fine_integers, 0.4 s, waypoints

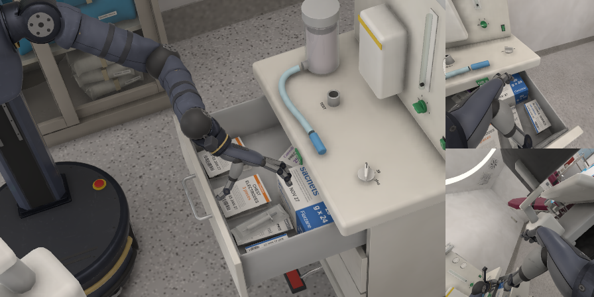R 431 31 1065, 22 97 -8, 97 -21 9, 96, tips 15 -12 123, 21 106 124, 4 106 125, -13 107 122, -28 104 102. L 583 573 806, 53 -10 -84, -12 -99 5, 96, tips 15 36 106, 21 -130 107, 4 -131 108, -13 -131 104, -30 -123 86. Camera 1616 329 2200, -65 12 -75, 32 94 -12
43098,3094,106528,-13947,-12256,-13865,9600,1494,-1201,12307,2111,10563,12425,395,10631,12533,-1254,10666,12163,-2814,10435,10224,58270,57334,80573,29370,-1540,8531,9600,1524,3630,10617,2104,-12985,10707,384,-13054,10813,-1270,-13109,10429,-3027,-12272,8627

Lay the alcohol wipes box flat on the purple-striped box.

43084,3097,106535,-13934,-12260,-13864,9600,1492,-1200,12307,2112,10562,12425,393,10631,12533,-1256,10666,12164,-2816,10434,10224,59234,58138,77137,29598,-1278,7954,9600,1547,3651,10693,2097,-12969,10703,388,-13054,10780,-1266,-13112,10422,-3090,-12429,8406
